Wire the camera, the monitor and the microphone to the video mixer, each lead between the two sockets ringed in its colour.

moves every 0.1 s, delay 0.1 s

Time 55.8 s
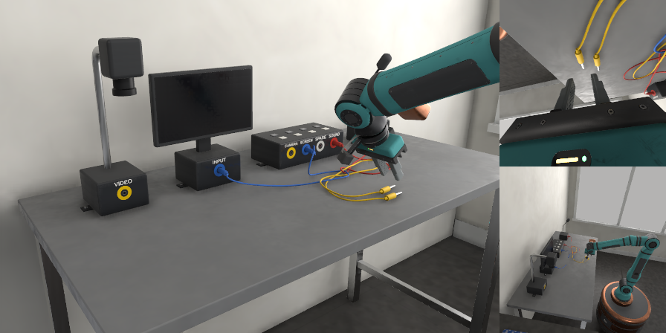C519 R585595505547581535441500580031

R501513500
R501521500
R500524500
R500526499
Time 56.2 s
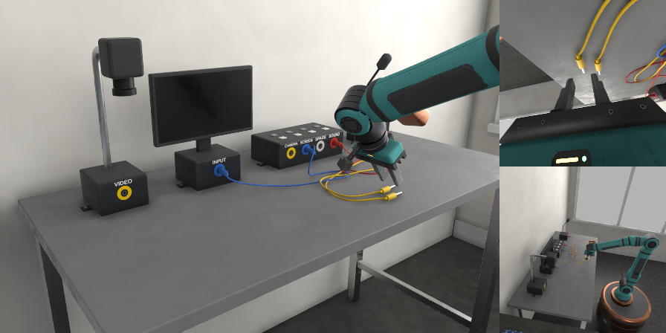C519 R585601505547581535441500580031

R500524499
R500520499
R501515499
R500509499
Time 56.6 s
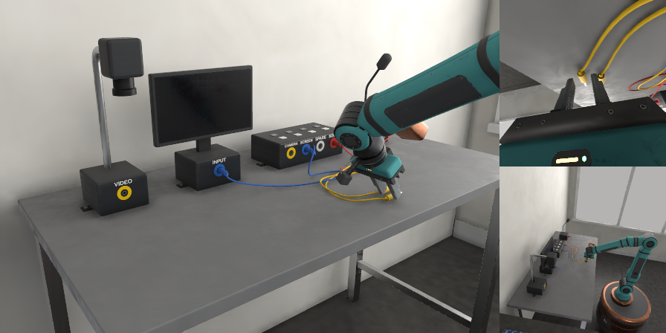C519 R585609505547581535441500580031

hold
hold
hold
R501500499500500500469
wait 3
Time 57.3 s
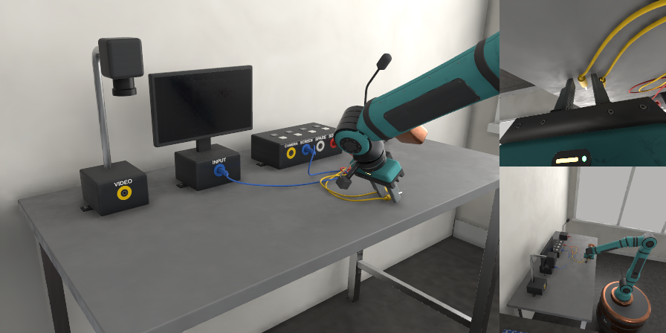C519 R585610505548581535441500580031

hold
hold
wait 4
R500492500500499500500
R499484500500498500500
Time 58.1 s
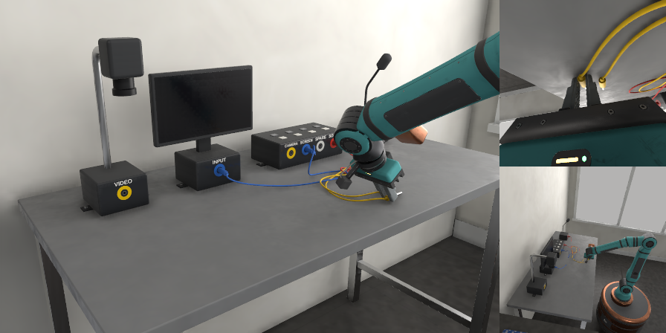C519 R585610505547581535440500580013

R497473502500493500500
R493466504500488500500
R484463509500480500500
R474464514500475500500
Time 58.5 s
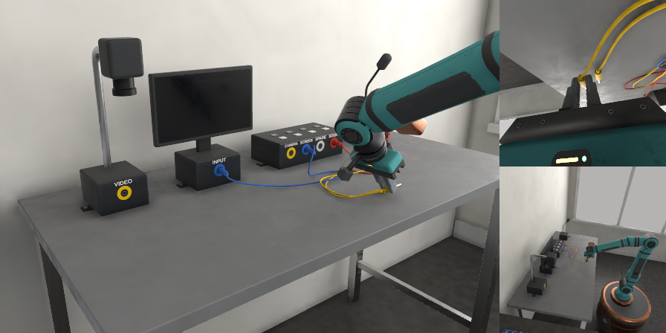C519 R583601506544581539434501575013

R464470519500470500500
R458478523501467501500
R455486524501465501500
R454491524501464501500
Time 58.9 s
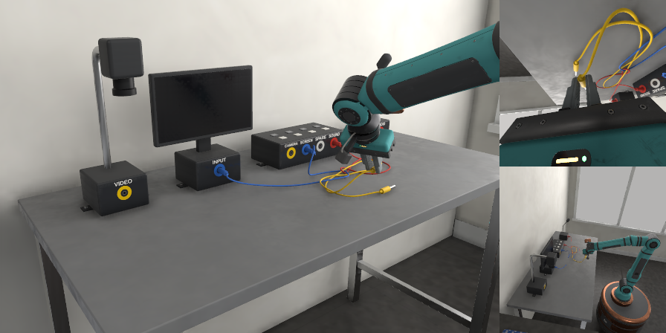C519 R572592512529581551412501548013

R454495523501463501500
R454497523500463501500
R454499522501463501500
R453500523501464501500
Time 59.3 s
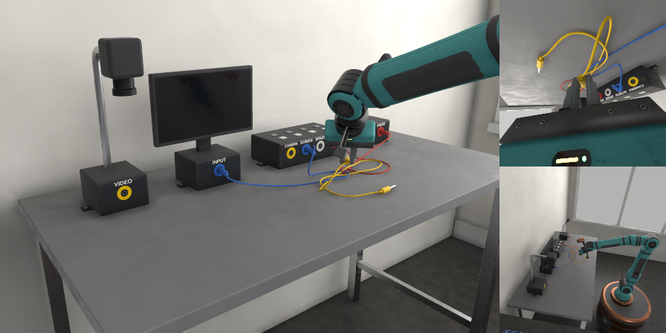C519 R556591520506581558400501508013

R453501524501464501500
R453501525500465501500
R455503526500467501500
R457504527500470502500
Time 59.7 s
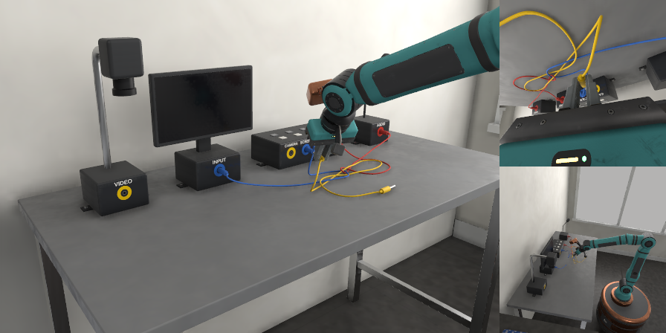C519 R540591528482581556405501468013

R464505528500475502500
R471506527500481502500
R480505523500488501500
R488504518
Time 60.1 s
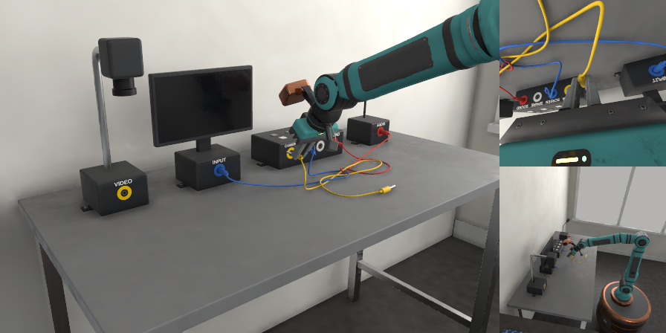C519 R528593537466581548418500443013

R494502511
hold
hold
hold
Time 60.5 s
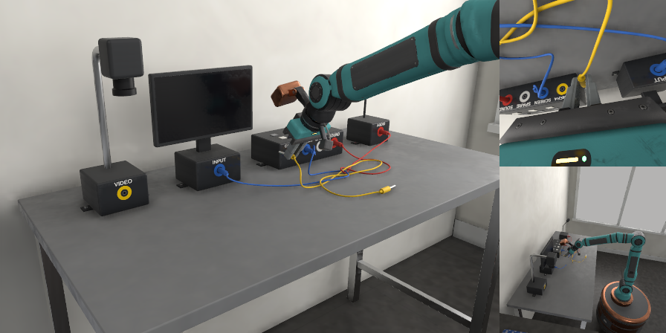C519 R526594541465581547420500440013

hold
R507502506
R514505512501499500500
R520507518
R522508520
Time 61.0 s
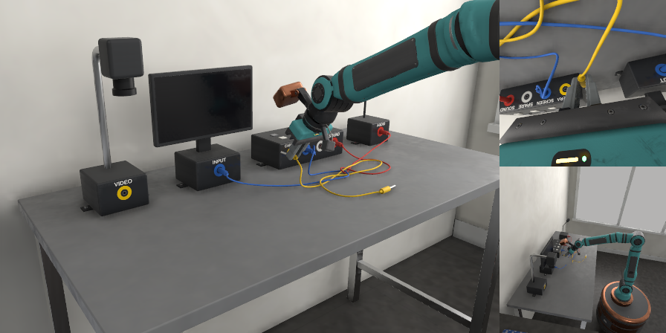C519 R529596544464581547420500440013

R521508520
R519508519
R516507518
R513505516
